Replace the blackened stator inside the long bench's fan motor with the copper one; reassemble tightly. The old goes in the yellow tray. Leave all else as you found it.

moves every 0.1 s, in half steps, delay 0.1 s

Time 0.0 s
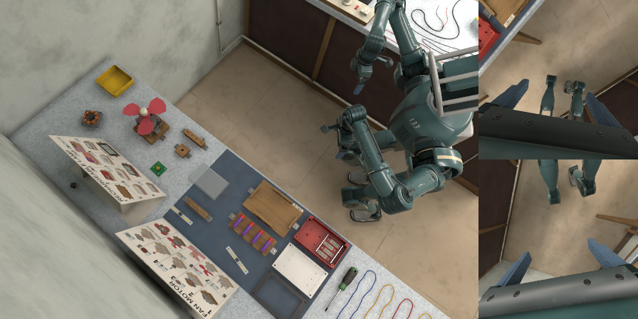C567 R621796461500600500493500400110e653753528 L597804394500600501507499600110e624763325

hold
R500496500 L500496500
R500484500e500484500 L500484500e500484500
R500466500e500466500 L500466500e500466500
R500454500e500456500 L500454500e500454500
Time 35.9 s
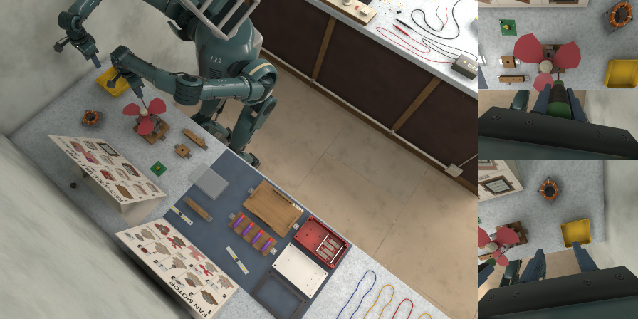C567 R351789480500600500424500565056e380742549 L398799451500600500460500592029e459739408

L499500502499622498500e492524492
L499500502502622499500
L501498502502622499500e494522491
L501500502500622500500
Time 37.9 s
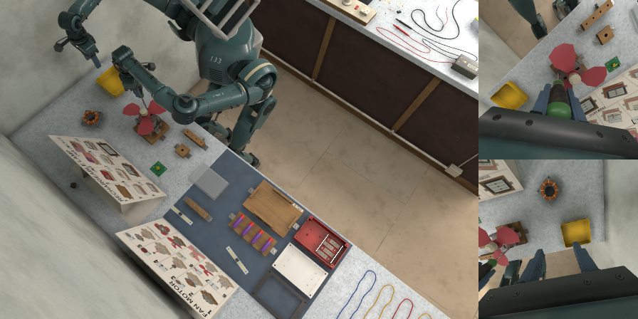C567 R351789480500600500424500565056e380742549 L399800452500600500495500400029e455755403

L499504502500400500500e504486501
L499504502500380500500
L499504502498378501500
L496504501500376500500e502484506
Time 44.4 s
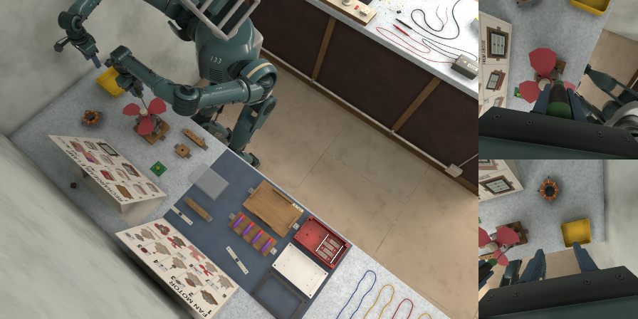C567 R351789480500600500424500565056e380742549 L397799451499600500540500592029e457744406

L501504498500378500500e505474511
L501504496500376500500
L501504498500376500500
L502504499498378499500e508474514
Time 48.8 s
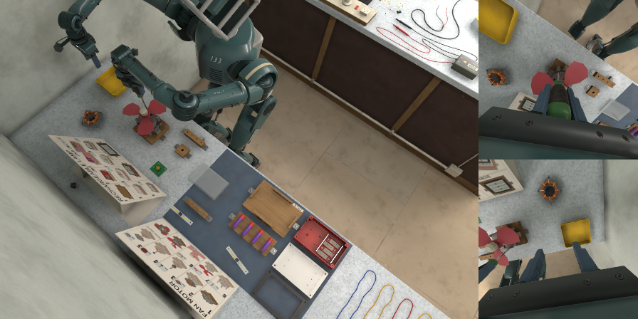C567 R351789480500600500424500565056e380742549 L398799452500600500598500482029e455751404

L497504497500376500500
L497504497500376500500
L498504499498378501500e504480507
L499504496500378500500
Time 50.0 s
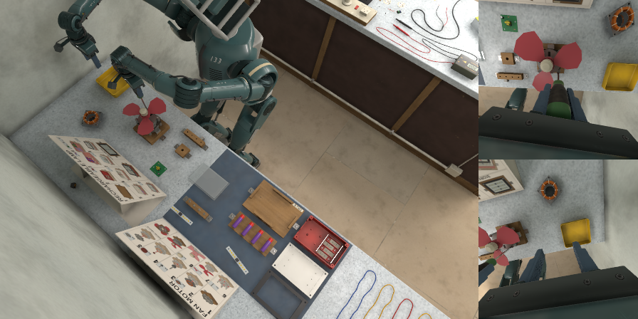C567 R351789480500600500424500565056e380742549 L398799451500600500421499561029e460737408

L502504501498378501500
L502504501500386500500e507472521
L502504499500426500500
hold
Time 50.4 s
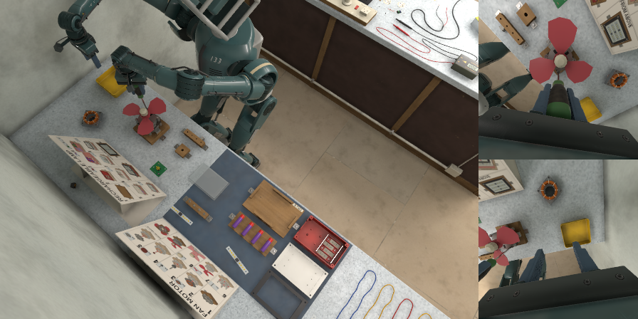C567 R351789480500600500424500565056e380742549 L398799451499600500400499491029e461732412

L500504500
hold
L500504500499502498500
L500500500499514498500
L500496500500534500500
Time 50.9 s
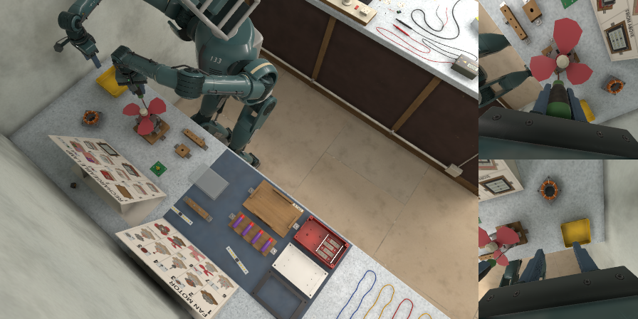C567 R351789480500600500424500565056e380742549 L398799451500600500400500494029e461732412

L498496499500570500500
L498496499500604500500e492522486
L496498499500618500500
L496500501500622500500e491526488
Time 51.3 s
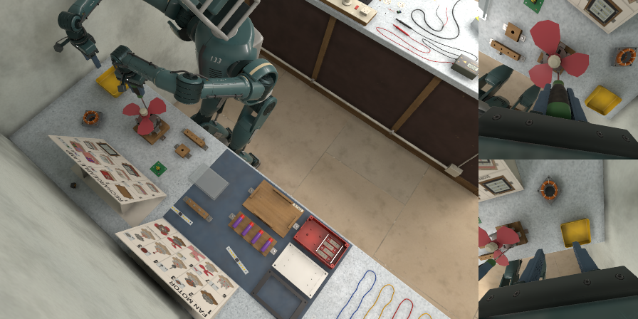C567 R351789480500600500424500565056e380742549 L398798451499600500418499557029e460736409

L499500502499622498500
L499500502499622498500e491524490
L499500502500622500500
L499500502502622499500e494522491
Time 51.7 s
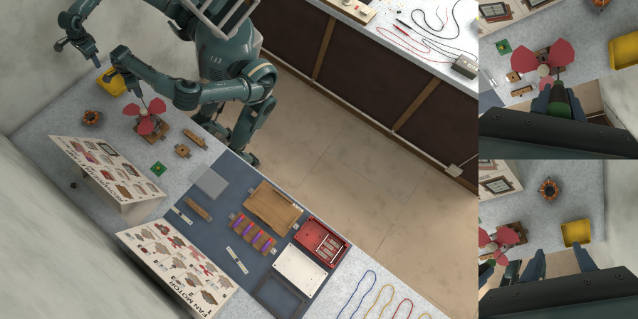C567 R351789480500600500424500565056e380742549 L397799451500600500493500600029e458742407

L499500502502622499500
L501500502500622500500
L501500502500622500500e493518498
L501500502500622500500
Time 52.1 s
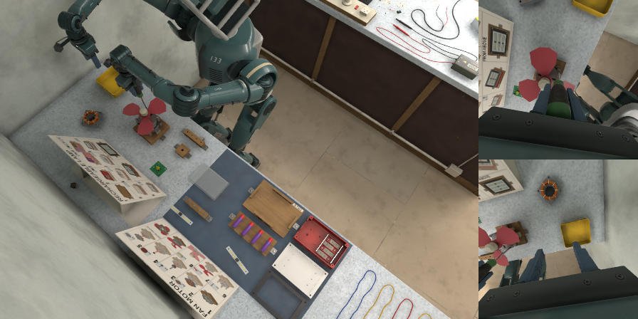C567 R351789480500600500424500565056e380742549 L397799451500600500573500568029e456747405

L501498504500622500500
L502500501500622500500e495516497
L502500501500622500500
L502500501500622500500e497514497
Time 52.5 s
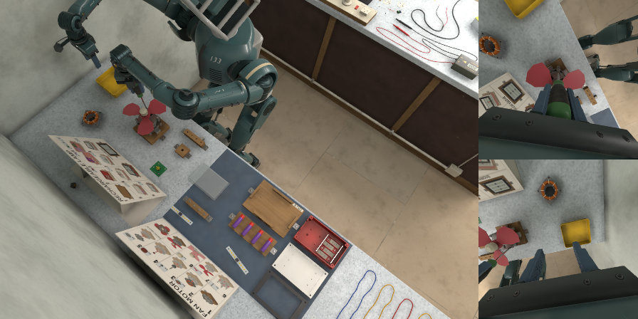C567 R351789480500600500424500565056e380742549 L398799452500600500599500485029e455751404

L502500499500622500500
L504500499500622500500e498512494
L504500499500622500500
L502500499500620500500
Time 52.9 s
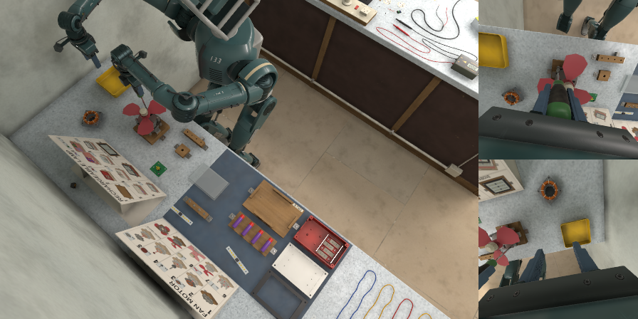C567 R351789480500600500424500565056e380742549 L398799452500600500550500413029e455754403

L502504499502600499500e499512496
L500506500502566499500
L500506500500492500500
L499504502500422500500
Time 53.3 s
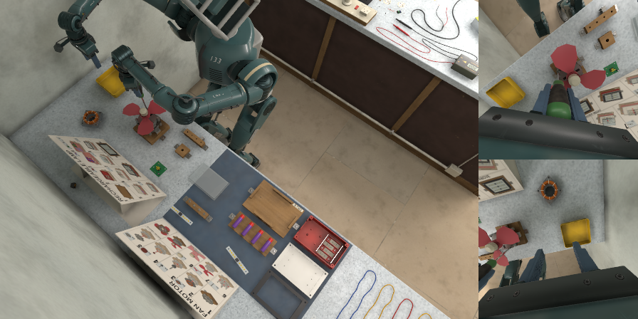C567 R351789480500600500424500565056e380742549 L399799452500600500511500401029e455755403

L498504501500386500500e501486504
L498504501500378500500
L498504501500376500500
L496504501498376501500e502484506
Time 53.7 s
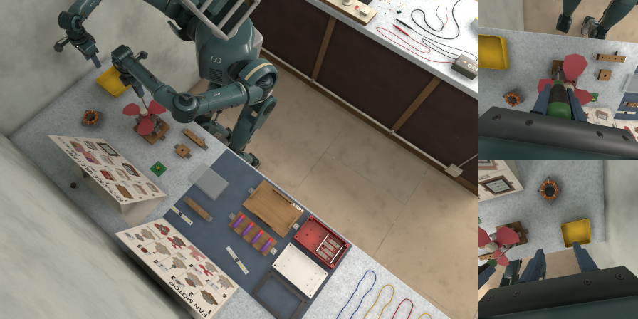C567 R351789480500600500424500565056e380742549 L398799452499600500581501442029e455753403

L496504501499376498500
L498504499500376500500e503482505
L498504499500378500500
L498504499500378500500e503482505
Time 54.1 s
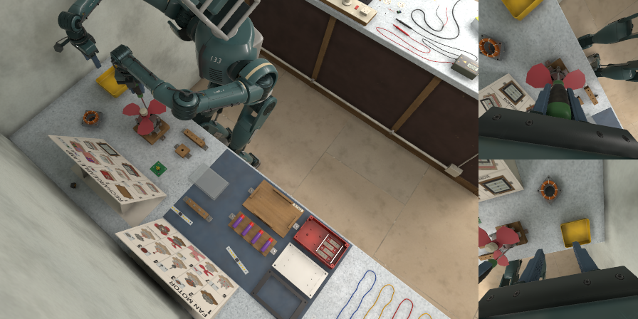C567 R351789480500600500424500565056e380742549 L398799452500600500596500527029e456749404

L498504499498378499500
L499504498498378501500e506478507
L501504496500378500500
L501504496500376500500e507478504
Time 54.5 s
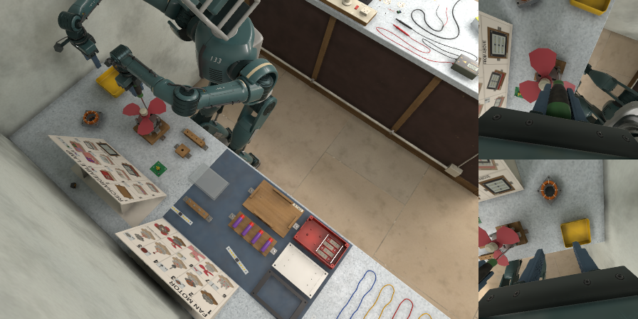C567 R351789480500600500424500565056e380742549 L397799451499600500541500591029e457745406

L501504498500376500500
L501504498500378500500e506476509
L501504498500378500500
L501504498499378498500e507474513
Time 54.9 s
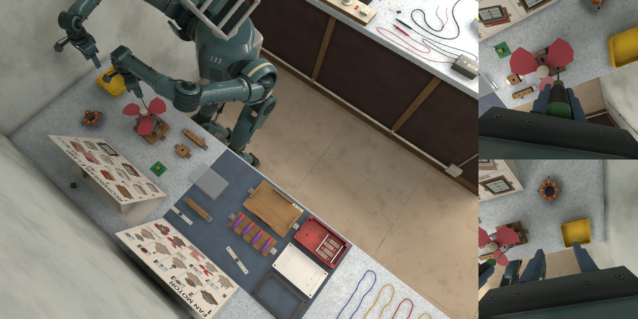C567 R351789480500600500424500565056e380742549 L398799451499600500455499589029e459740407

L502504499499378498500
L502504501498378501500
L504504501498378501500e509470518
L502504501500386500500
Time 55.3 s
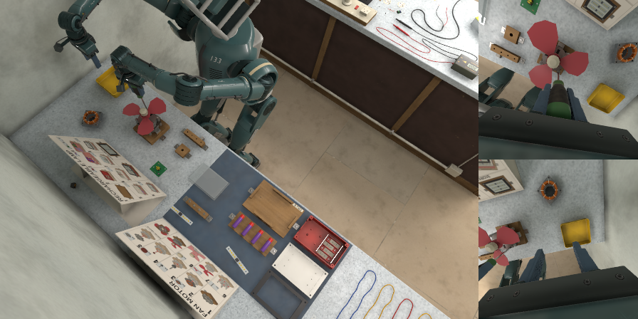C567 R351789480500600500424500565056e380742549 L398799451500600500402500521029e460735410

L502504499500426500500
hold
L500504500
hold
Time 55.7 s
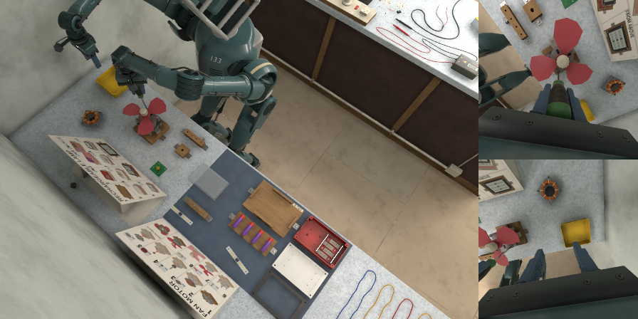C567 R351789480500600500424500565056e380742549 L398799451500600500401500489029e461733411

hold
L500500500500514500500
L500496500500536500500
L498496499500572500500e496512493
L498498499499602498500
L498498501499618498500
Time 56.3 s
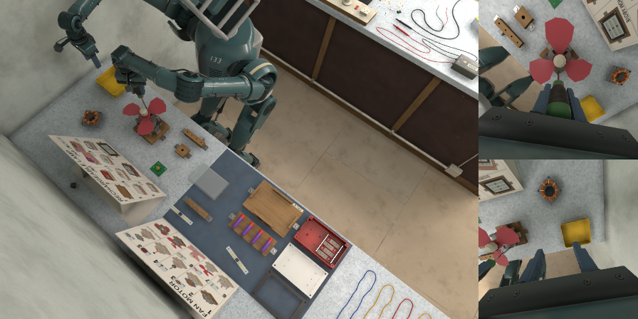C567 R351789480500600500424500565056e380742549 L398799451500600500404500527029e460736409

L496500501500622500500e491526488
L496500501502622499500
L499500502500622500500e492522492
L499500502500622500500
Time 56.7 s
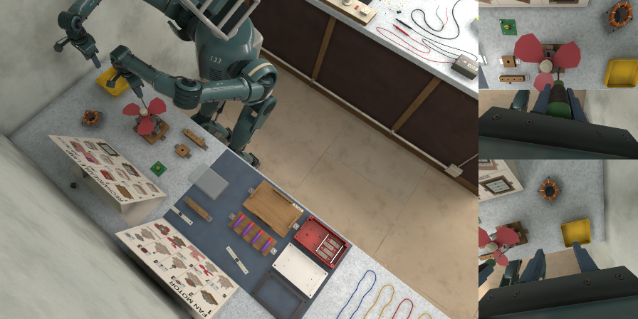C567 R351789480500600500424500565056e380742549 L397798451500600500460500592029e458741407

L499500502500622500500e492522494
L499500502500622500500
L501500502500622500500e495518495
L501500502500622500500
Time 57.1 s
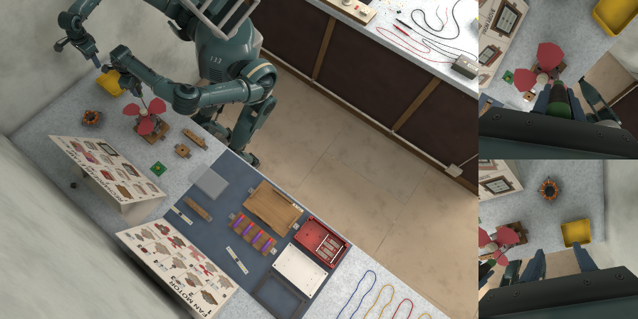C567 R351789480500600500424500565056e380742549 L397799451500600500547500588029e457746405

L501498502500622500500
L502498501500622500500e493516498
L502500501500622500500
L502500501500622500500e495514497
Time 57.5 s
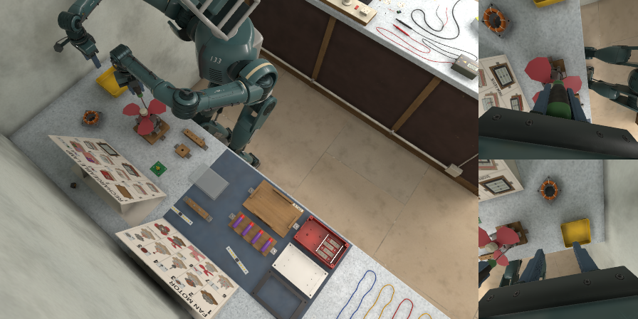C567 R351789480500600500424500565056e380742549 L398798452499600500598501519029e456750404

L502500501500622500500
L502500501499622498500e498514499
L502500501499622498500
L502500499500622500500e499512496
